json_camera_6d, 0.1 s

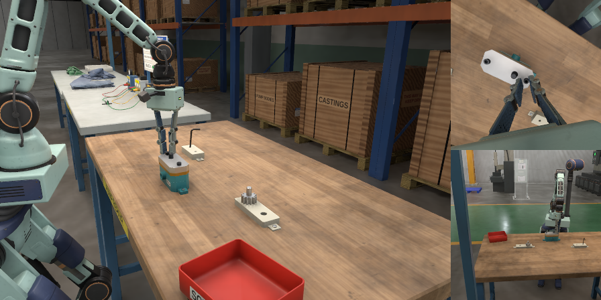R -175 -8 1077, 0 95 31, -94 -10 32, 18. Base. Camera 431, 0 -95 -31
{"arm": {"position": [-0.175, -0.008, 1.077], "rotation": [-0.338, 0.290, -0.895, -0.941, -0.103, 0.322], "gripper": 0.018}, "base": [0.000, 0.000, 0.000]}

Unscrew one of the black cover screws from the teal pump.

{"arm": {"position": [-0.176, -0.008, 1.077], "rotation": [-0.569, 0.252, -0.782, -0.822, -0.177, 0.541], "gripper": 0.009}, "base": [0.000, 0.000, 0.000]}
